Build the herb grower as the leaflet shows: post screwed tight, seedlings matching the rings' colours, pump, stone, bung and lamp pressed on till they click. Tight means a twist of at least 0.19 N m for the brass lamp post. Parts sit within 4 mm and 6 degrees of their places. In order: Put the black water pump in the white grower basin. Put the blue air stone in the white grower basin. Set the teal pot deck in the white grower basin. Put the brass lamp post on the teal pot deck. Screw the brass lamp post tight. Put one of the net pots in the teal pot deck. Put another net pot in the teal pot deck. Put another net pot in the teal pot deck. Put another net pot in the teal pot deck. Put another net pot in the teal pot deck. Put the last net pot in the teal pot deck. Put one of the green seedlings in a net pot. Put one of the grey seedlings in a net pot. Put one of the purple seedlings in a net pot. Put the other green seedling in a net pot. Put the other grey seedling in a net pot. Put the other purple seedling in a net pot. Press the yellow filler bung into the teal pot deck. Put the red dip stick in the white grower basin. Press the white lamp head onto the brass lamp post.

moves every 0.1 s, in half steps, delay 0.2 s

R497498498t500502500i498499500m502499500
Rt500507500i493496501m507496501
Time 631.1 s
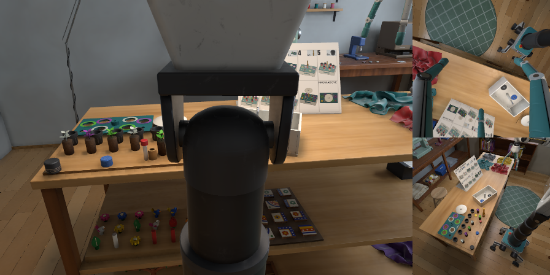C524 R620519431500600500400500506175t500404700i583548700m417548700e652461347

Rt500525505i477487506m523487506
Rt500529506i474485506m526485506
Rt500527504i477487504m523487504
Rt500518500i485492500m515492500
Rt500512499i490494499m510494499
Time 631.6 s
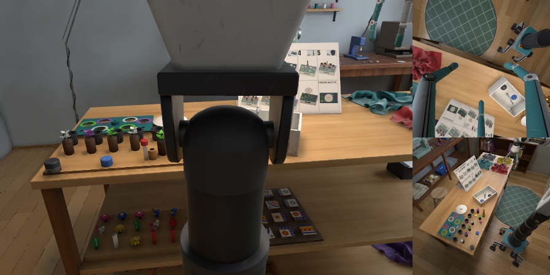C524 R620519431500600500400500506123t500432705i558534705m442534705e652461347

Rt500511498i491495498m509495498
Rt500511497i491495497m509495497
Rt500510497i492495497m508495497
Rt500509497i492495497m508495497
Ri494496497m506496497
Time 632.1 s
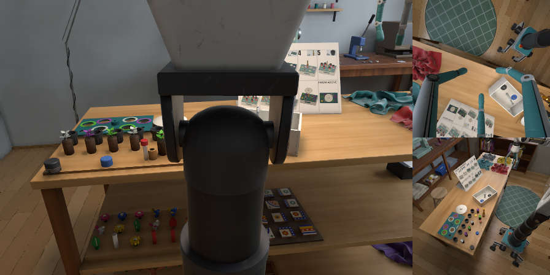C524 R620519431500600500400500506079t500455702i540523703m460523703e652461347

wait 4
R498496496
R496494495
hold
R495494497
hold
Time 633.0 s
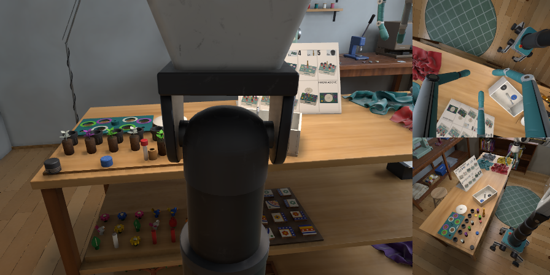C524 R620519431500600500400500506063t500462700i533519699m467519699e652461347

hold
hold
B500502501
B499509502
B498520505
B497532509
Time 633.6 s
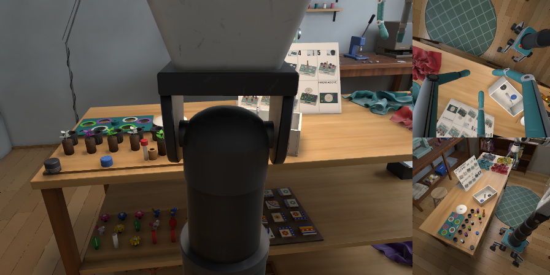C524 R619518431500600500400500506063t500462700i533519699m467519699e652461347

B496542512
B495552514
B494559516
B494564518
B493567520
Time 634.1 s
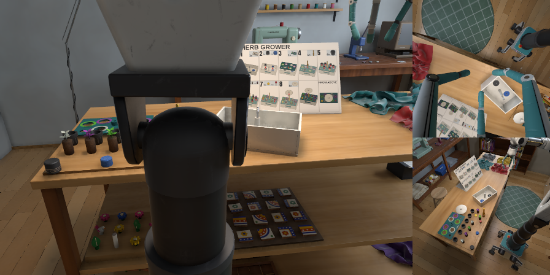C524 R600519434500600500400500503063t500462700i533519699m467519699e634461352

B493570520
B492570520
B493568519
B493565519
B494560517
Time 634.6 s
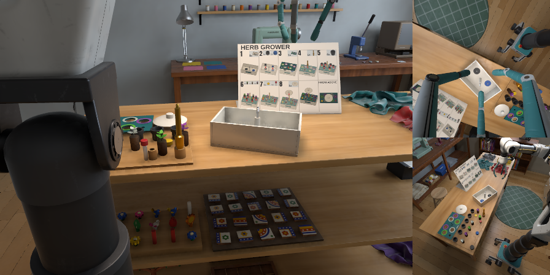C524 R556518438500600500400500496063t500462700i533519699m467519699e597461358

B495552515
B496543512
R506500497 B497534510
B497523507
B499512503
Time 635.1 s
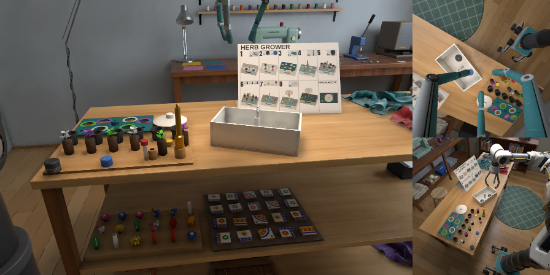C524 R520518439500600500400500490063t500462700i533519699m467519699e566461361

hold
hold
hold
hold
hold
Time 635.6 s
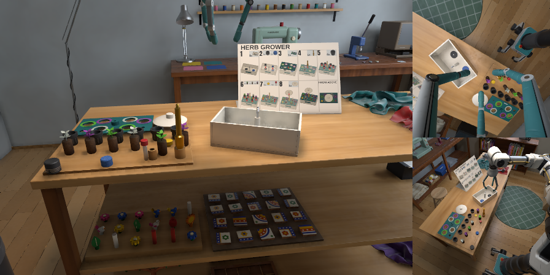C524 R513518439500600500401500489063t500462700i533519699m467519699e560461361

hold
hold
hold
hold
hold
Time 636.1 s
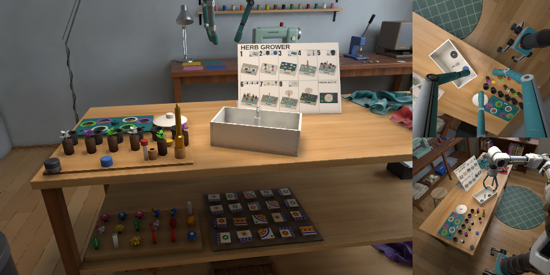C524 R513518439500600500401500489063t500462700i533519699m467519699e559461362

R482508494t500505499i497498500m503498500
R461518491t500506499i493496499m507496499
R432536486t500520495i475486493m525486493
R408550484t500501500i499499500m501499500
R391560481i506504502m494504502
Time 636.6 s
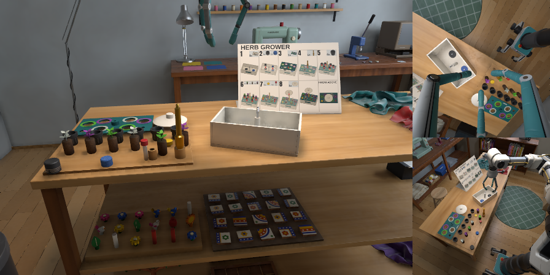C524 R510520438500600500401500489051t500468699i527516699m473516699e559462362

R383566479500502500500t500490503
R379566478i504503501m496503501
R380568477
R379568478e462536559
R380568477
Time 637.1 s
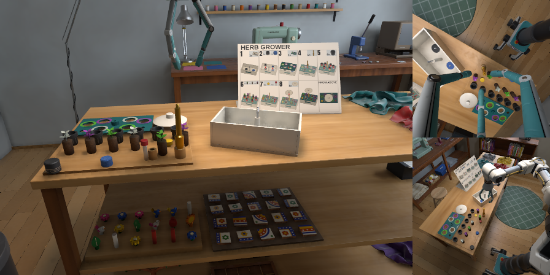C524 R487534435500600500400500490053t500466700i528517699m472517699e554467372

R380568477
R380568477
R380568479502502501500
R381568478
R379568478
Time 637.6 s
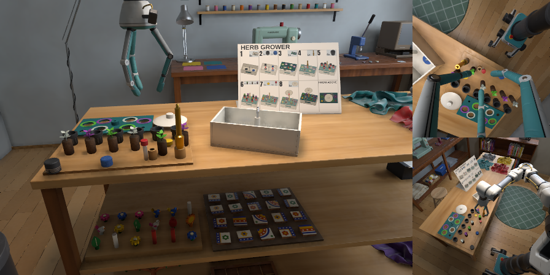C524 R462549431500600499400500490054t500466700i528517699m472517699e543477387

R380568477e419554553
R380568477
R380566479
R380568477
R381568478502502501500
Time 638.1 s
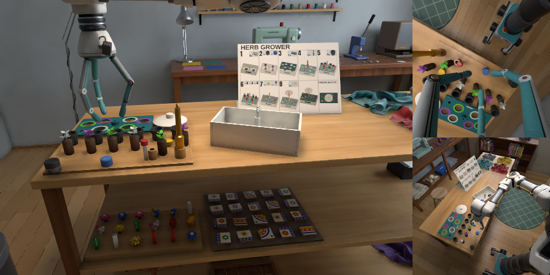C524 R437564427501600500400501491054t500466700i528517699m472517699e525489400

R381568478
R381568478
R385564480
R395558481
R418546485e429528507
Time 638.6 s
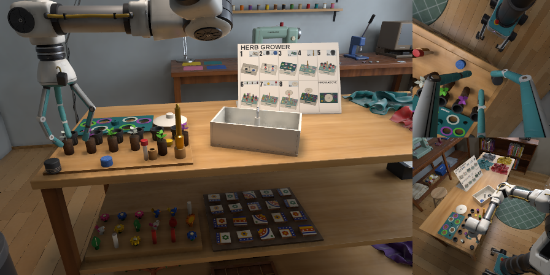C524 R411579422501600500400501492054t500466700i528517699m472517699e503502407

R442532488
R469516494
hold
hold
R499498497
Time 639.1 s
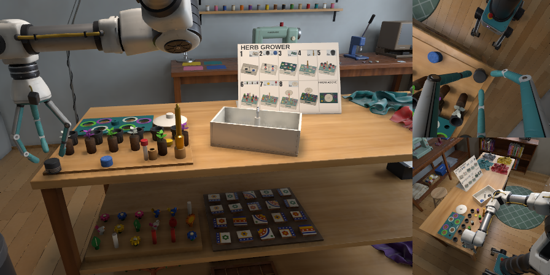C524 R397587420500600500400500492054t500466700i528517699m472517699e488508409

hold
R499500497
R502512501
R505524503498502499500
R505532503
R502532501
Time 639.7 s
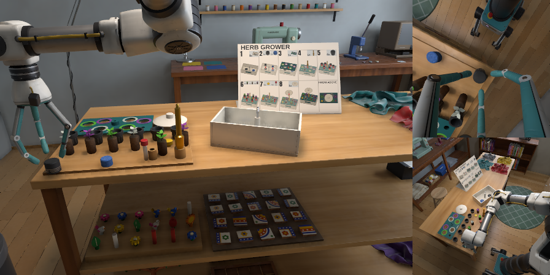C524 R397588420500600500400500492054t500466700i528517699m472517699e488508408

R498522499
hold
hold
hold
R497502498t500503500i498499500m502499500
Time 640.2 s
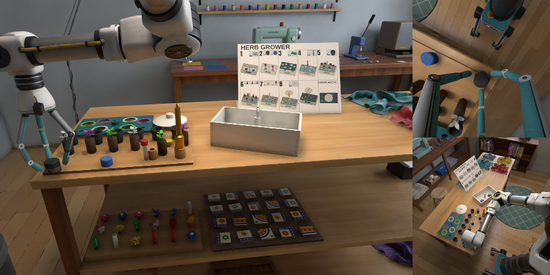C524 R398594421500600500400500493054t500466700i528517699m472517699e487511407

Rt500509500i493496500m507496500
R497504498t500502500i499499500m501499500
R498500499t500510497i488493497m512493497
Rt500503500i499499500m501499500
Rt500504501i497498501m503498501
Rt500505499i493496499m507496499
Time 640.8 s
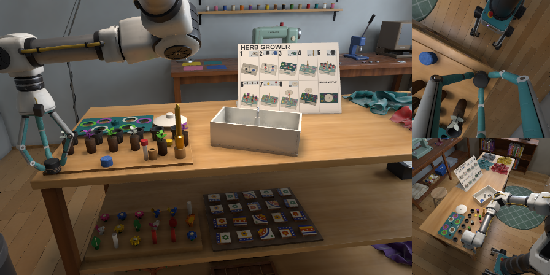C524 R398594421500600500400500493035t500476698i520512698m480512698e487511407

Rt500520493i474485490m526485490
Rt500531487i461477481m539477481
Rt500529489m538478482
hold
Ri461476481m538476481
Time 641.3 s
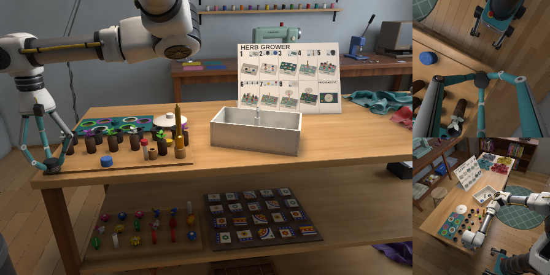C524 R398594421500600500400500493030t500480698i519512699m481512699e487511407

hold
R499494497m538477481
R499478497
R499454497502504501500
R498420499502510501500
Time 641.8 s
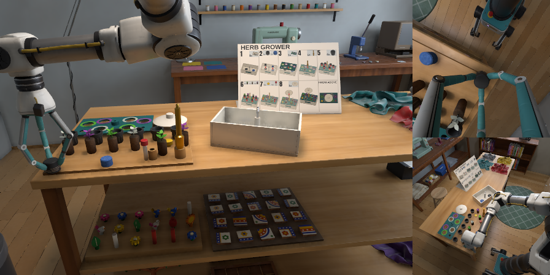C524 R398594421500600500400500493030t500480698i519512699m481511699e487511407

R501392503500516500500
R511380518500520500500
R525384537500522500500
R547414566500524500500
R565444588498524499500e551452508
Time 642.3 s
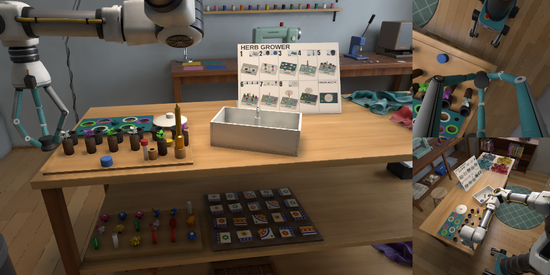C524 R399576423500600500400500502030t500480698i519512699m481511699e489505410

R584472599498524499500
R596484597498524499500
R610490582501524498500
R621490567503524499500
R628492546503524499500
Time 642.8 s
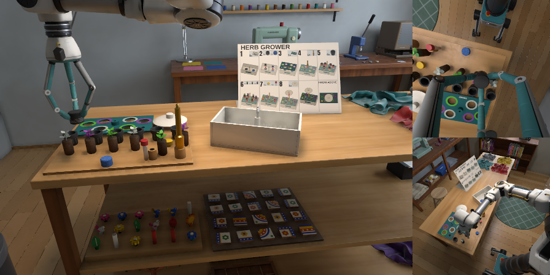C524 R415566441500600499402500520030t500480698i519512699m481511699e500497411

R635492530501522498500t500526491i462477481
R638492517501522498500
R639490511500522500500
R640492509500522500500
R639492506500522500500e589468438
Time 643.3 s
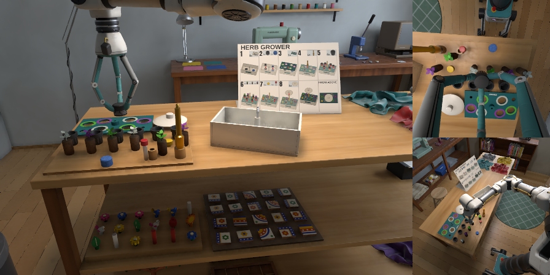C524 R443565450500600500407500536030t500480698i519512699m481511699e519493403

R639492506499520497500e583466437
R639490506501520498500e575464437
R641490507501522498500e570468434
R641490507500522500500e565466436
R639490506500522500500e556468440
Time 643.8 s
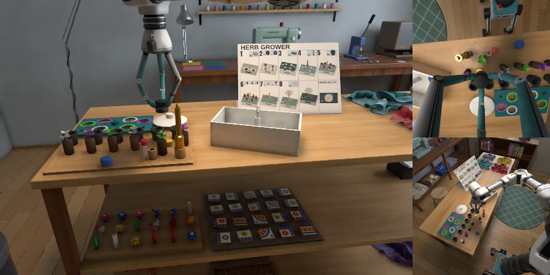C524 R473564452500600500413500550030t500480698i519512699m481511699e537486390

R639492506500522500500e550468441
R639492506501522498500e544470444
R641492507501522498500
R639490506501522498500
R641490507500520500500
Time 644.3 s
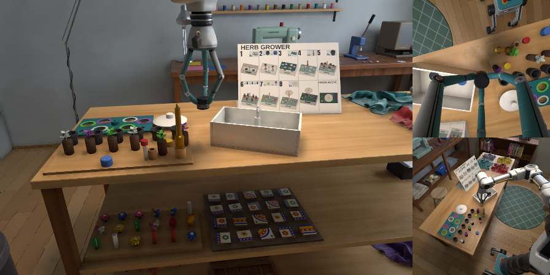C524 R504562454500600500423500564030t500480698i519512699m481511699e550479377

R639494506500522500500
R639500506501522498500
R635516506501524498500
R630534506501526498500
R614562506501520498500
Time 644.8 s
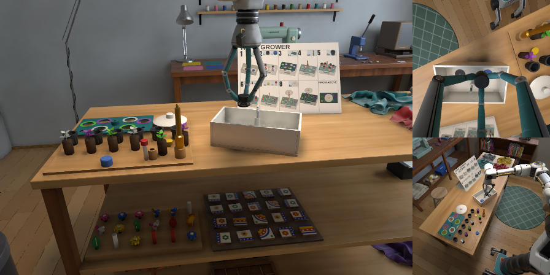C524 R534562456500600500434500575030t500480698i519512699m481511699e555475368

R595588504501514498500
R566606501e482536524
R541610501e478538526
R520590498
R506564497
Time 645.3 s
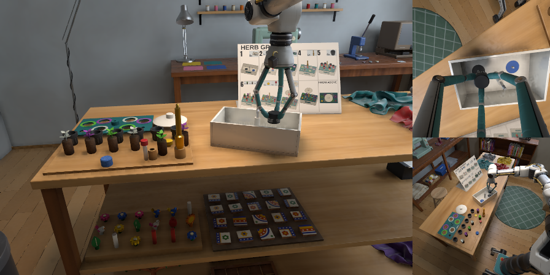C524 R556579458500600500444500583030t500480698i519512699m481511699e555478368

R499534497501500498500t500525492m539478481
hold
hold
Ri462478481m537478481
R498496496500500500500t500525492i463478482m536479482
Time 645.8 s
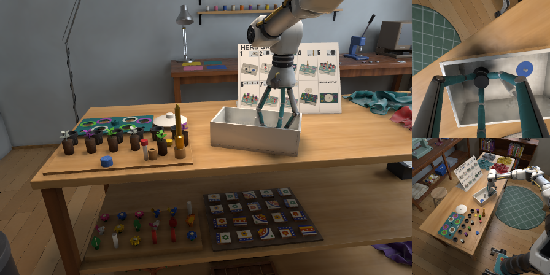C524 R558590458500600500444500583030t500479698i519511699m482511699e552483371

Rt500524493i464479483
Rm535480483
Ri464480483
Rt500524492i465481483m534481484
Rt500523493i465481484m533481485
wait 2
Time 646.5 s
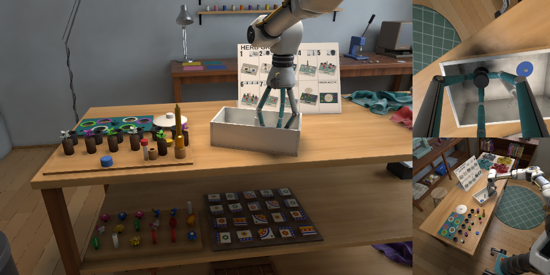C524 R558590458500600500444500583030t500478699i519510699m482511698e552483371

Ri466482485m532481485
R499498497
R499500497t500522493i467482485
R499506497
R498508496i467481485
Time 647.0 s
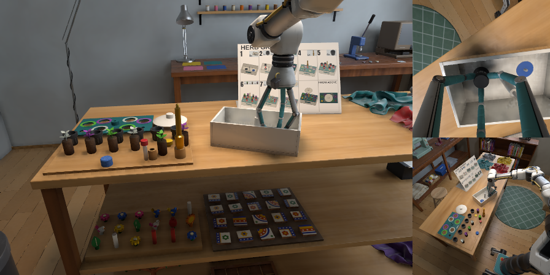C524 R558590458500600500444500583031t500478699i519511699m481510698e552483371

R498510496t500523493i466481484m533481485
R498510496
R498510496
R499512497500500500500
R499512497
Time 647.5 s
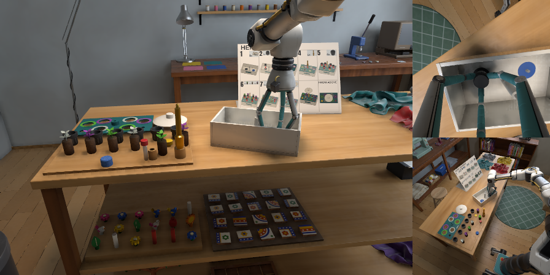C524 R558593458500600500444500583031t500478699i519510698m482510698e551484372

R499510497
R499514497
R499518497
R499522497t500524492i465481484m534480484
R499526497
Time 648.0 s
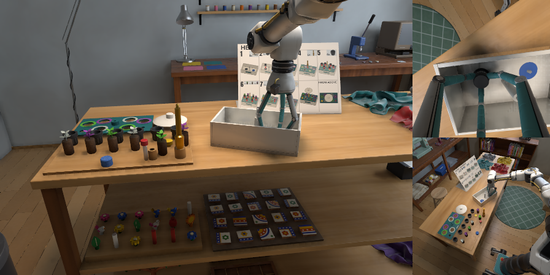C524 R558594458500600500444500583030t500478699i519510698m482510698e551485372

R499530497t500528489i464480484m535480484
R499534497t500530489i463479483m537479483
R500536496t500531488i460478481m539478481
R502502501500500500500t500532488
hold
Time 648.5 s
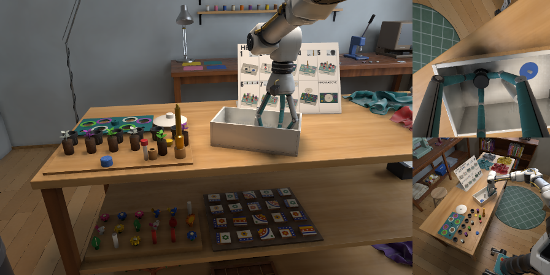C524 R558595458500600501444499583030t500478698i519510698m482510698e550486373

hold
hold
hold
hold
R502498501
